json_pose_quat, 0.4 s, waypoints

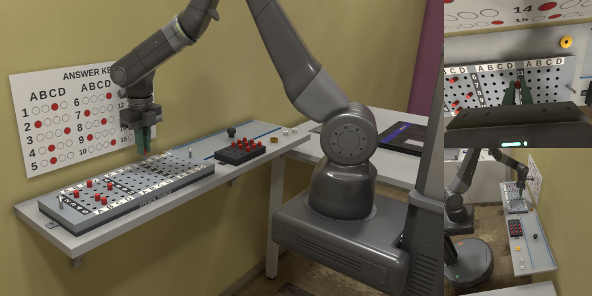R 579 161 90, -1 -1 -100, -1 -100 1, 11. Base. Camera -270 814 498, 61 -71 -36, -76 -65 1
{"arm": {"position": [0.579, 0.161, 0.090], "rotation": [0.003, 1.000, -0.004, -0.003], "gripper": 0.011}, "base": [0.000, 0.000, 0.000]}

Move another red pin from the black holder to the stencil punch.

{"arm": {"position": [0.588, 0.180, 0.076], "rotation": [0.000, 1.000, -0.004, -0.001], "gripper": 0.006}}
